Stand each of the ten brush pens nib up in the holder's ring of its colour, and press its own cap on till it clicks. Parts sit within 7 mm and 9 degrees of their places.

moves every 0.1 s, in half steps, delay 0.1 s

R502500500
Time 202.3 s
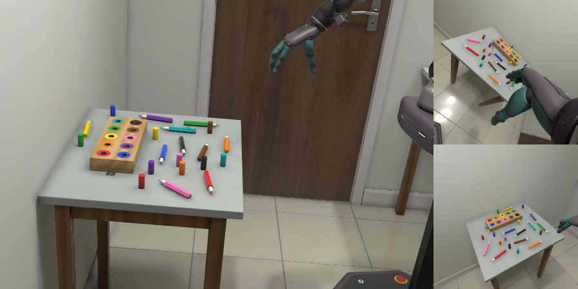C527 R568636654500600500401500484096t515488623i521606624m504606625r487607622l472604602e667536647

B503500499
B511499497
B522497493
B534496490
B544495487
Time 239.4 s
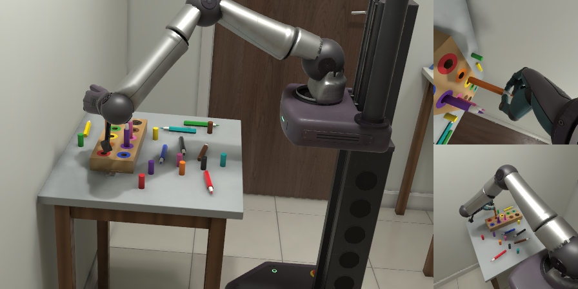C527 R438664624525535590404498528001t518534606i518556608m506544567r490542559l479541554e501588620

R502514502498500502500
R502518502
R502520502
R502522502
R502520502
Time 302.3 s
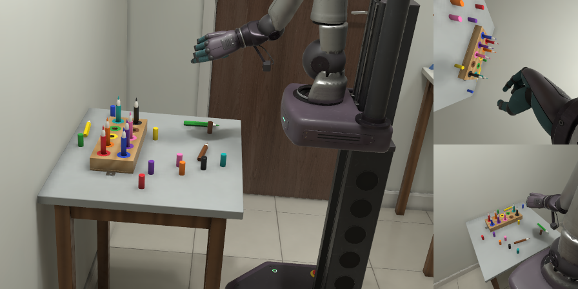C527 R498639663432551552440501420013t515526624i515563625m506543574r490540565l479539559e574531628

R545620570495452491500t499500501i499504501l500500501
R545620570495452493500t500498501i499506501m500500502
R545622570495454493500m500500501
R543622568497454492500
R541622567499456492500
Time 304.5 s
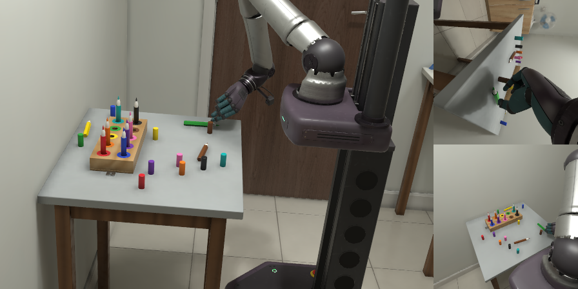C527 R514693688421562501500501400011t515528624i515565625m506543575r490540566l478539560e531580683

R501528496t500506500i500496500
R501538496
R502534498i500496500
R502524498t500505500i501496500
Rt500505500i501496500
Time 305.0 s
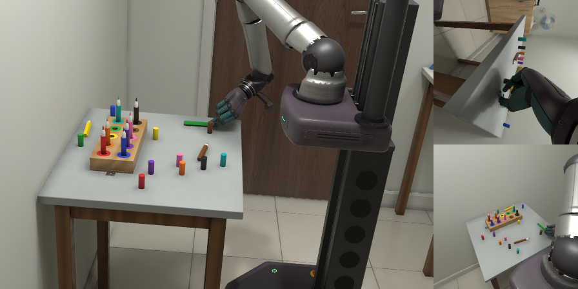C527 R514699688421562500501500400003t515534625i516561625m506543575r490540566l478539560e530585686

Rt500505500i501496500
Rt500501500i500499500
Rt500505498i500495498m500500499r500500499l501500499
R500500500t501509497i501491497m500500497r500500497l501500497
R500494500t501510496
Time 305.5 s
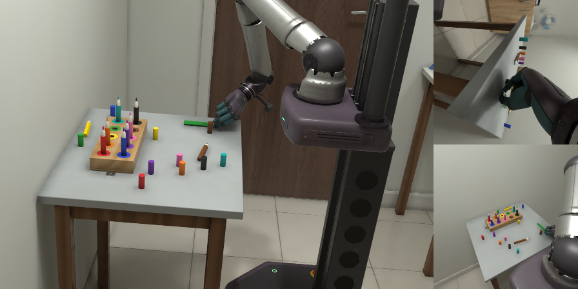C527 R514700688421562500501500400000t515537624i516559625m506544574r490540565l479539559e530586686

R500482500t501508497m500500497r500500497
R500458498t501507498i501493498m500500497r500500497l501500497
R497432496500502498500t501503499i501496499m500500497
R480408487500508488500i501497499m500500497r500500497
R458392476498514476500m500500497r500501498l500501499
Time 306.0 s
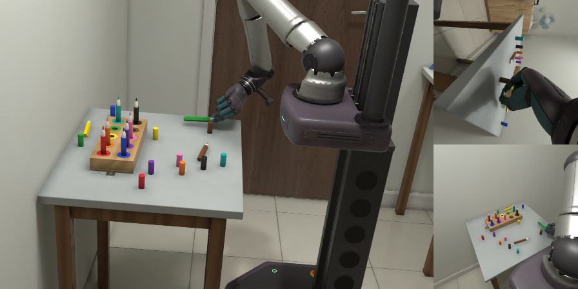C527 R513691688422563501499500400000t515536624i516559625m507544569r490540561l480539555e530577681

R425382459496526460500t500504499i500497499
R396378445494536446500m500500499
R376378434488544437500
R366378432483548432500
R362378432477550431500
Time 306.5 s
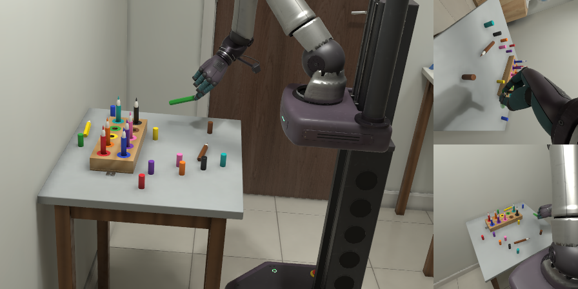C527 R494668678452587511476499403000t515536624i516559625m507544567r491541560l479540554e531552648

R360378435473552433500
R360380435469552434500
R361386437466552437500
R363404436460552437500i501496499r499500500
R365428440454552440500
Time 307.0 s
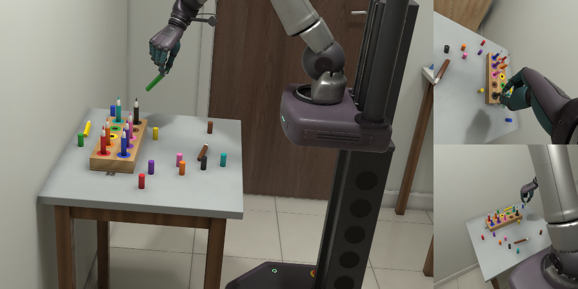C527 R467646665498600499444498417000t515536624i516559625m507544567r490541560l479540554e528551631

R365458440451552443500t501505498i501495498
R368482444447550447500t501506498i501494498m500500499r500501499l500501499
R374500447446548454500t501507498i501493498m500501498r500501498
R385514451447546460500t501508498i501492498m500500497l500501498
R411532463455536471500t501509497i501491497m500500497r500501498
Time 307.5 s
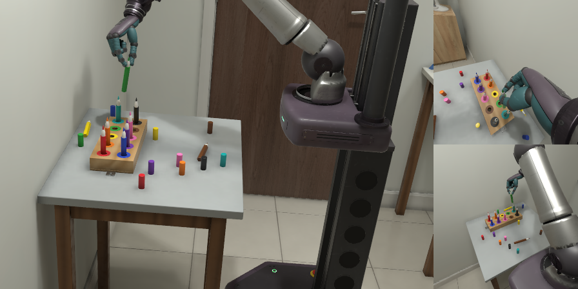C527 R444640653526590466421499439000t515536624i516558625m507544566r490542559l478541553e515565635

R439548473467526481500m500500498r500501498l500501498
R467558485480516491500t501510497
R485558494m500501499
R496546499t501507498i501495498
R500530500t500504499i500497499m500500501r500500501l501499501
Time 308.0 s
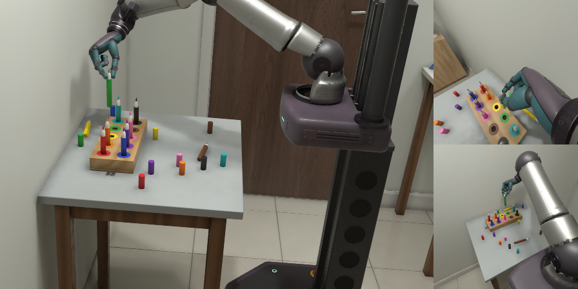C527 R433651648529579446413499451000t515537624i516558625m507545563r490543556l478542551e506580641

Rm500499503r500499502l501499502
Rr500499503
Rm500499503l500499502
hold
hold
hold
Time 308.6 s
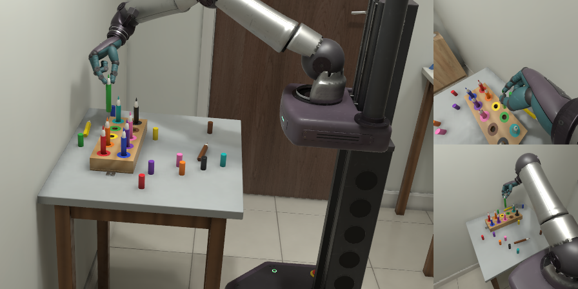C527 R433653648529579446413498452000t515536624i516559625m507544567r490541559l478540554e506581641

hold
R504500501
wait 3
R509510507
R518522511
R525540516
R525550516498500500500
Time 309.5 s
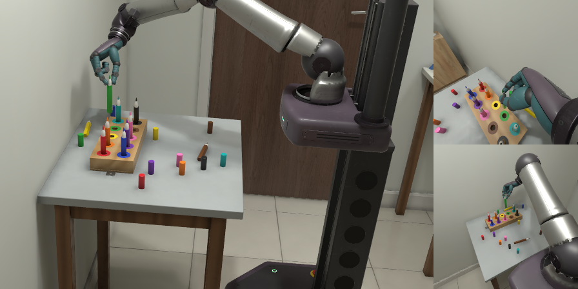C527 R435655649529579446413498452000t515536624i516559625m507544567r490541559l478540554e505581642

R518554511
R511550506
R507542503
R504532501
R504526499
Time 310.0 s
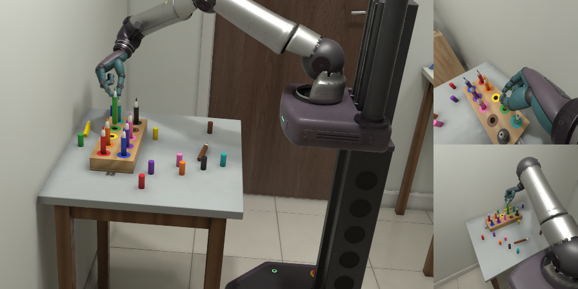C527 R438665651529578445413498451000t515536624i516559625m507544567r490541559l478540554e504586644

R502520500
hold
R502506500
hold
R502500500
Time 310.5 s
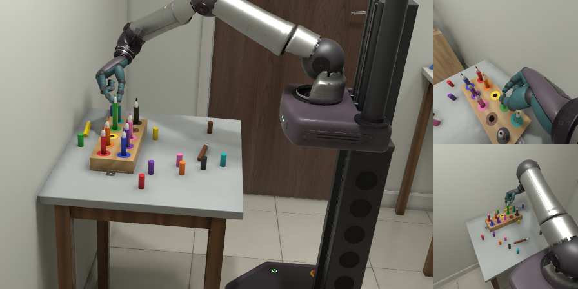C527 R438668651529578445413498452000t515536624i516559625m507544567r490541559l478540554e503587644

hold
hold
R502510500
R502522500
R502532500
R502534500
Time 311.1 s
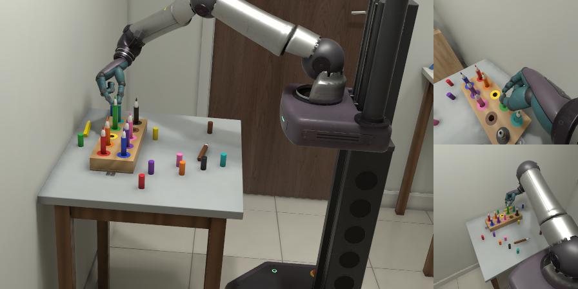C527 R438671651529579445413498451000t515536624i516559625m507544567r490541559l478540554e503589645

R502528500
R502522500t501503499
R502510500t500501500i500499500
R502502500t500499500i500501500
R502494500t500497500i500503500
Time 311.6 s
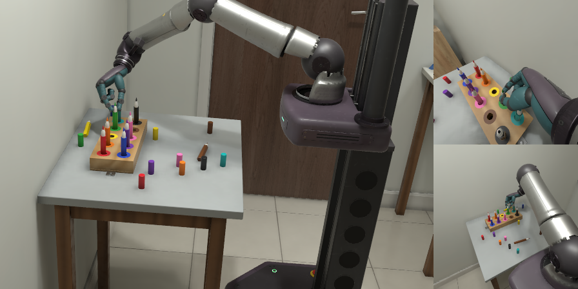C527 R438676651529578445413498451001t515536624i516559625m507544567r490541559l478540554e502592645

R502490500t500495500i500505500
R502488502500500498500t500493500i499506500m500500502r500500502l500500502
R502484502502498498500t500495500i499503500r500498503
R504472501502496498500m500500502r500498504
R508458499504492501500m500500502l500500502
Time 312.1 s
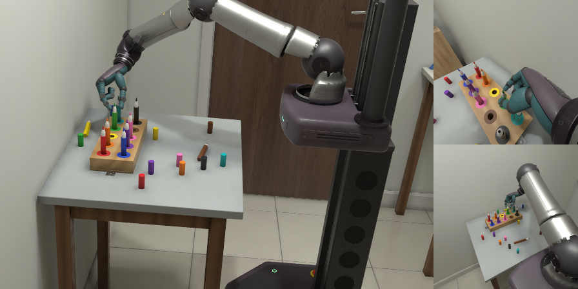C527 R438674651530578445413499451010t515529624i515565625m507544569r490540562l478540556e502591645

R522446497511480506500r500500502
R538442494518464513500m499500502r500500502l500500502
R557446491528444524500m499500502
R575456488533428531500r500501502l501499502
R587470486534416539500m500500502e530426443
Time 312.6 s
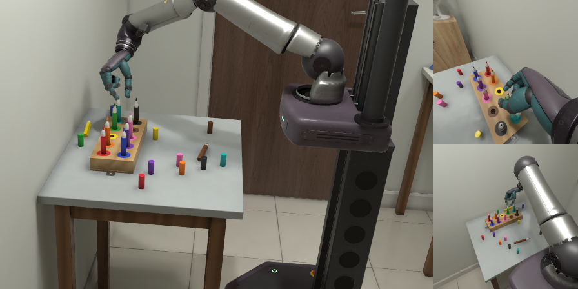C527 R446664651532588466429498429010t515529624i515565625m506543571r490540565l478540558e505581638

R593482488533412545500m500500502
R597492489528410550500m500500502
R600496491522410553500
R600498493515410554500
R600498494507410556500
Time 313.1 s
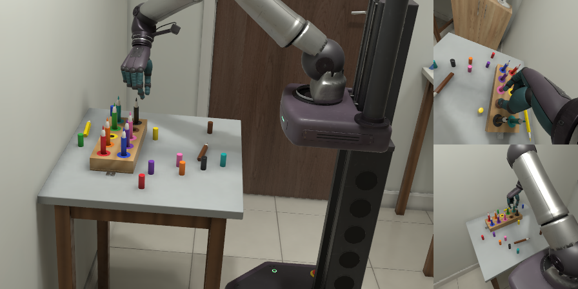C527 R462662650513599496477499403010t515529624i515565625m506543573r490540566l479539559e512568629

R601502496499412557500
R601510500493412558500
R600524503486412555500
R598542503480412554500
R596560505473412549500
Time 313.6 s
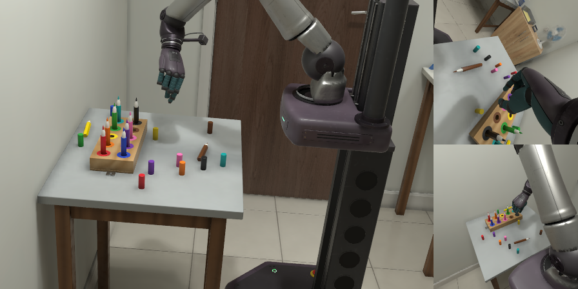C527 R480664650476597491538500407010t515529624i515565625m506543574r490540566l479539559e522555629

R594574506467412546500
R592582506460410543500
R588586507455412537500
R584586505452414532500
R576586506453422523500e456598580
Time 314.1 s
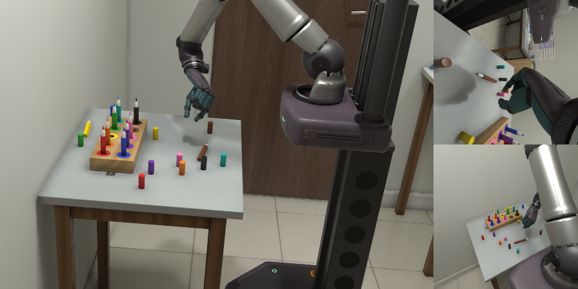C527 R500680649468577444587501451010t515529624i515565625m506543574r490540566l479539559e516566646

R561578503460438516500
R543568501471456511500
R524548500484474504500
R512528500
R504512499
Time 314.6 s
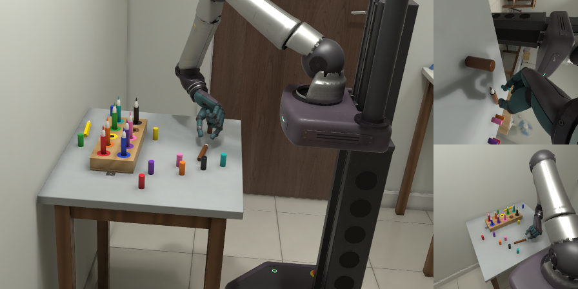C527 R509692649484562423598501480010t515529624i515565625m506543574r490540566l479539559e510580655

hold
hold
R502500500
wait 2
R500514500500498500500
R500528498t500504500i500495500
R500538498
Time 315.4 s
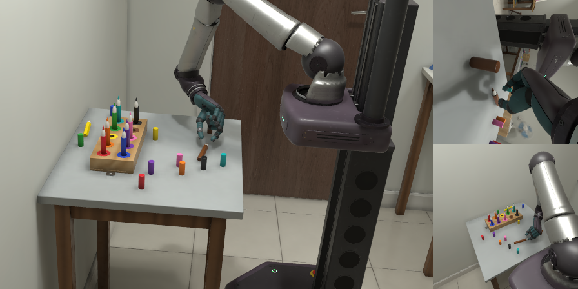C527 R509694649485562423598501481010t515529624i515565625m506543574r490540566l479539559e509582655

R500536498500498500500t500504500
R502524500t500504500i501495500
Rt500504500i501495500
R502504500t500504500i501495500
Rt501500500i500498500
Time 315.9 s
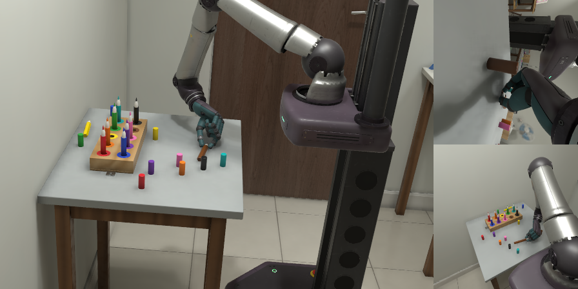C527 R509699649486562423598500482001t515534624i516558626m506543574r490540566l479539559e508587656

Rt501504499i501495498r500500499
R500500500t501509497i501491496m500500497r500500497l500500497
R500494500t501510497i502490496
R498482500502504500500t501510497i502489497m500500497r500500497l501500497
R491456497508514499500t501508498i502492498m500500497r500500497l501501498
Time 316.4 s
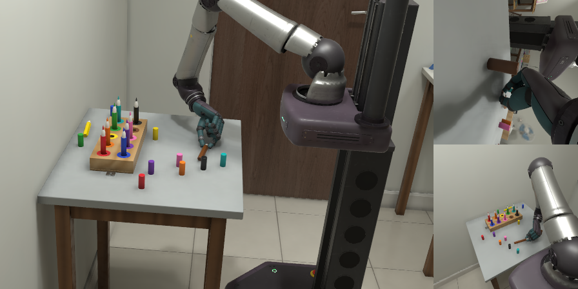C527 R509699649486562423598500482000t515535624i516557625m506543571r490540564l479539557e508586656

R481428497516530496500t500505499i500495499m500500497r500500497l501501498
R467406493529552489500t500504499i500496499m500500497r500500497l500500498
R452396489538572484500r500501498l500500498
R441390487545586475500l500500499
R433390486544592469500
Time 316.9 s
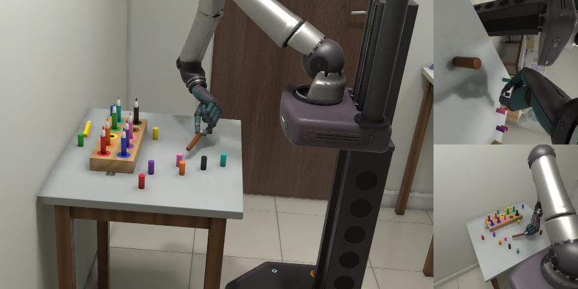C527 R503687648472572437591500459001t515535624i516557626m506543568r490540560l479540554e513572650

R429390485539596462500
R427390485534596456500
R425390487527598453500
R422392490523598450500
R420402490514598447500
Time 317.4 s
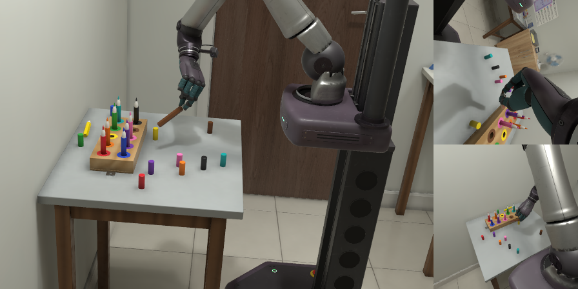C527 R487663647470594486541500409001t515535624i516557626m506543568r490541560l479540554e528551629

R418416493506598444500i501495498l500500501
R420444494497598444500
R419468498491596445500t501505498
R421488500483596446500t501507498i501495498
R421496502478596449500i501494498m500501499r499501499l500501499
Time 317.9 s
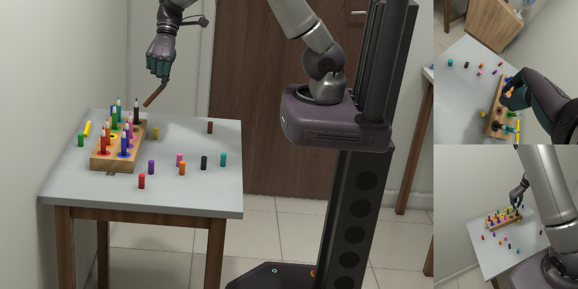C527 R473651647501600498481499402001t515534624i516557625m506543568r490541560l479540554e526552624

R422500504470598452500t501508498i501492498m500501498r499501498l500501498
R424500506465598455500t501509497i501491497m500500497
R426502507458598462500t501510497i501490497m500500497r500501498l500501498
R433504508455594469500r500501498
R443510509458582476500m500501498
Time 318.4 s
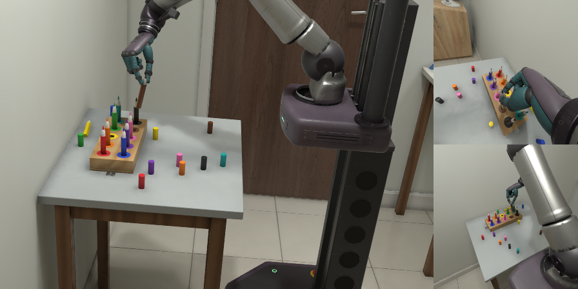C527 R456650646524590464419498441000t515535624i516556626m506544564r490542557l478542552e516562629

R457518507465566483500
R472524504476544492500
R486526502t501508498i501492497l500500499
R496522501t501505499i501495498l501500500
R500514500t501504499i500496499m500499502r500499501l501499501
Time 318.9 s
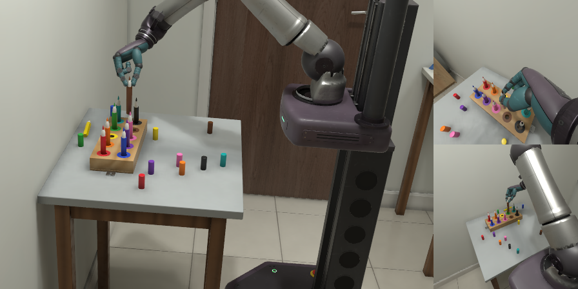C527 R448654646515579440403499475001t515535624i516556626m506545563r490543556l478542551e513566632

R502508500500502500500m500499503r500499503l501499502
Rm500499503l501499502
Ri501495498m500500503l500499502
hold
hold
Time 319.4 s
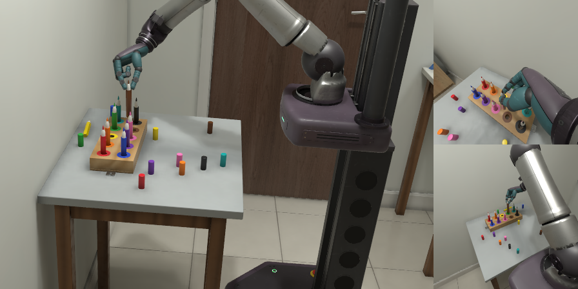C527 R448655646514579440403499476001t515535624i516557626m506544566r490542559l479541553e513566632

hold
R509508509500500502500
R515518518
R520532525499500504500
R520540525
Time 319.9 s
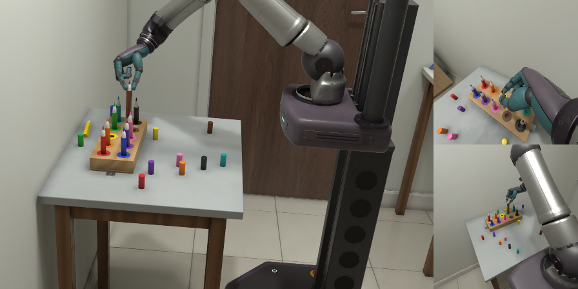C527 R449657648513579440403498476001t515535624i516557625m506544568r490542559l478540554e513567633

R515542518
R510540511
R507536505
R504530501
R502524500
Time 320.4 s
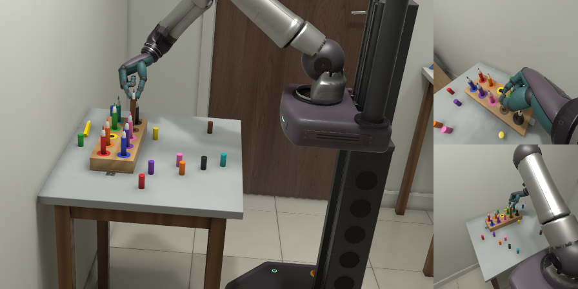C527 R451665651512579439403497476001t515535624i516557625m506544568r490542559l478540554e510572636

R502520500
hold
hold
hold
hold
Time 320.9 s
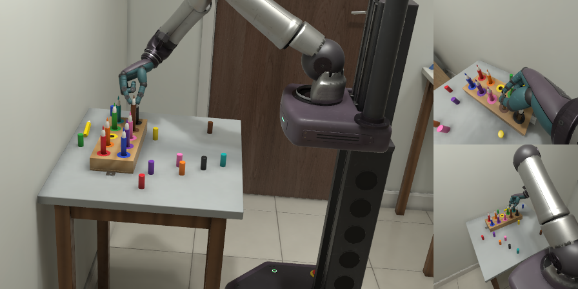C527 R451668650512579439403497476001t515535624i516557625m506544568r490542559l478540554e509573637

R502510500
R502522500
R502532500
R500536500
R500530500
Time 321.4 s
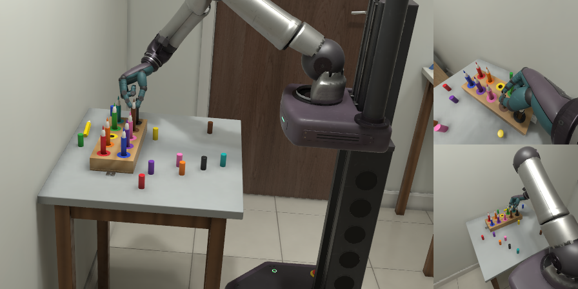C527 R451673651512579440403497476001t515535624i516557625m506544568r490542559l478540554e508576638

R502522500t501504499i501497499r500500501
Rt500501500i500499500r500500501
R502500500t500499500i500501500r500500499
R502494500t500497500i499503500r500500499
R502490500t500495500i499505500
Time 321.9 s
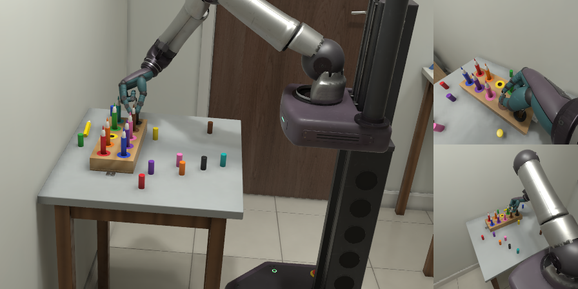C527 R451675651512579439403497476003t515533624i516558626m506544568r490542559l478540554e507577638

R502482500500498500500t500493500i499508500m500500502r500500502l500500502
R506470497502496498500t500496500i499506500m500499504l501499503
R511446478508488501500m500499505l501498503
R519428453517478503500t500497500i500504500r500500502l501499503
R533430412532462509500m500500502r500500502
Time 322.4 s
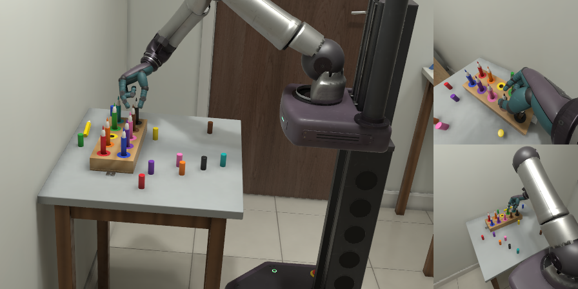C527 R453668648515581443404497471012t515528624i515566626m507543572r490542562l479538557e510572635

R545446376543448516500m500500502
R556470352548438523500t500499500r500500502l500500501
R562494341551432529500l500500501
R566524340548430535500
R567550344544432538500r500499501
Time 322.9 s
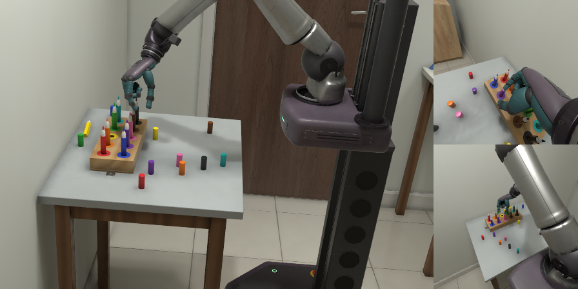C527 R462663624518595475421499438015t515525624i515569626m507543574r490542564l479539559e520558616

R558578367536442535500
R548596395529454528500r500499501
R533602436517470520500r500499501
R519592467
R509568491
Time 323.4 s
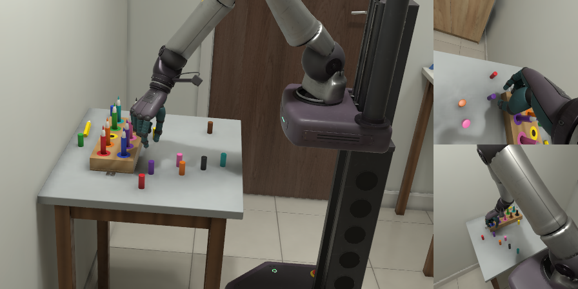C527 R471682602502600501448502415016t515525624i515569626m507543574r490540566l479539559e525558601

R504542497
R502520502
hold
hold
hold
